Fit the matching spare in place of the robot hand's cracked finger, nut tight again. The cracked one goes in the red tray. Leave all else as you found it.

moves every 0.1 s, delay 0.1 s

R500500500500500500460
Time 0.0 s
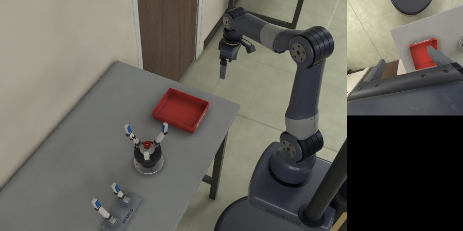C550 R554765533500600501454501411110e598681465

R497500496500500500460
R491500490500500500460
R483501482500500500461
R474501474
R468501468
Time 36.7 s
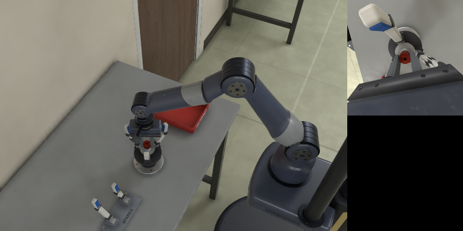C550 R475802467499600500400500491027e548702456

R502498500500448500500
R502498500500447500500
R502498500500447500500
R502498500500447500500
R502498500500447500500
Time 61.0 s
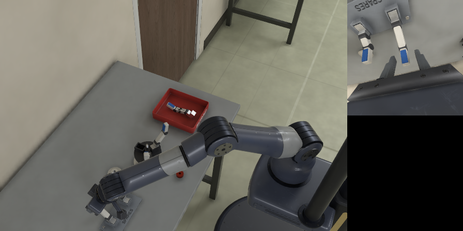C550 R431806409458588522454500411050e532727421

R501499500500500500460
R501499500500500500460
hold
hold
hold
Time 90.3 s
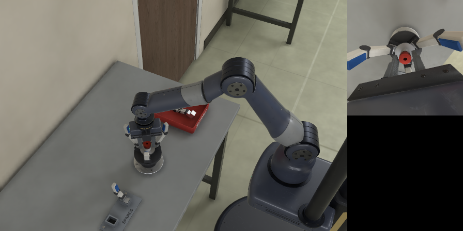C550 R475802466499600500597501525036e548702456

R501499501500466500500
R501500500500486500500
hold
R501499500500500500464
hold
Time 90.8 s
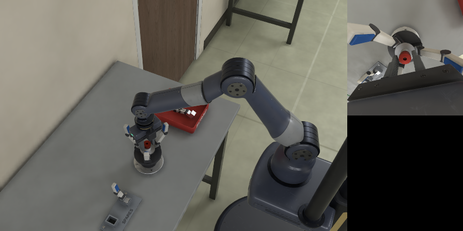C550 R475802466500600500579500562034e548702456

hold
hold
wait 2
R501499501500523500500
R501499501500545500500
R501499501500552500500
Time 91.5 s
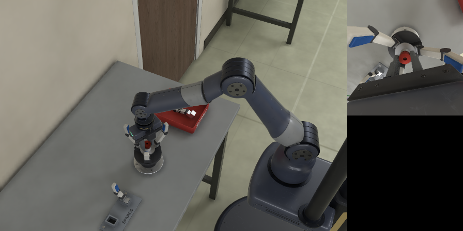C550 R475802466500600500587500550029e548702456

R501499501500552500500
R501499501501553500500
R502499501501553500500
R502499501500553500500
R502499501500553500500
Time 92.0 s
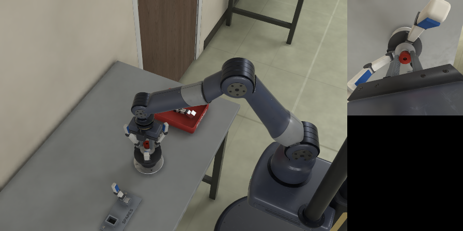C550 R475802466499600500589501454029e548702456

R502499501500553500500
R502499501500552500500
R502499500500553500500
R502499500500553500500
R502499500500553500500
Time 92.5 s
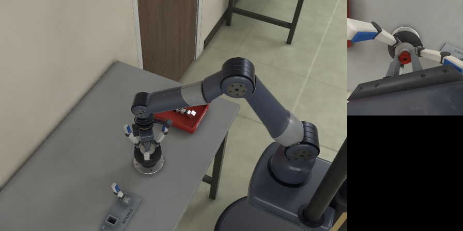C550 R475802467499600500509500400029e548702456

R502499500500553500500
R502499500500553500500
R502499500500552500500
R502499500500553500500
R502499500500552500500
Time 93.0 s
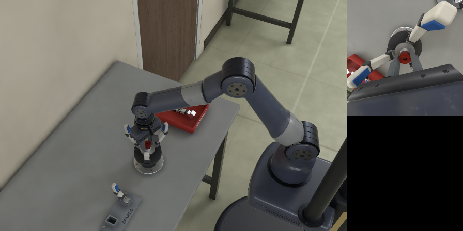C550 R475803467499600500420499440029e548702456

R502499499500553500500
R502499499500553500500
R502499499500553500500
R502499499500553500500
R501499499500552500500
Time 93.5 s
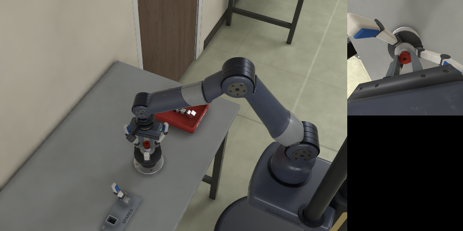C550 R475803467499600501406499535029e548702456

R501499499500553500500
R501499499499553500500
R501499499499550500500
R501499500500530500500
R501499500500510500500
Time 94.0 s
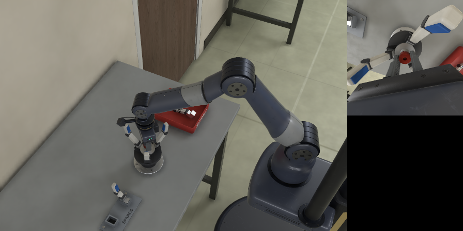C550 R475803467499600501478499598029e548702456

hold
hold
R501499500499500500510
R501499500499500500508
hold
